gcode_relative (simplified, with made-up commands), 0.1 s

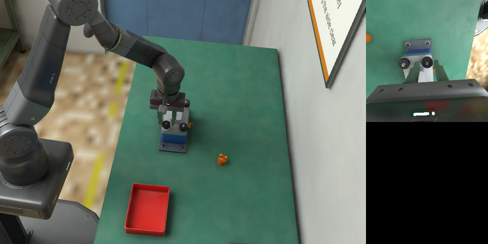R 472 235 114, 0 0 -100, -100 -6 0, 34. Base. Camera 591 -696 1175, -4 66 -75, 99 14 6

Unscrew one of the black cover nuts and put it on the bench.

G91 G1 X-0.4 Y0.4 Z-2.1 A0.1 B0.1 C-11.9 S34.2
